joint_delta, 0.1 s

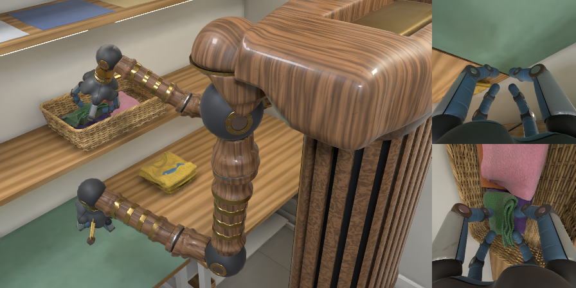R joints -25 47 -9 76 -11 -92 -107, 872 135 478, 58 2 -82, -60 69 -41, 66, tips 0 -43 179, 43 0 179, 0 43 179, -43 0 179. L joints 56 -2 -35 111 23 -83 -108, 636 321 208, 52 -24 -82, 6 97 -24, 37, tips 0 29 179, 28 0 179, 0 -28 179, -29 0 179. Torso joints 580. Base. Camera -407 785 1196, 59 -59 -55, -72 -69 -3

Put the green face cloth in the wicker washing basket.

R502482491538485507506499t500500500i500500500m500500500r500500500 L500500500500500500500501t500500500i500500500m500500500r500500500 B500500500
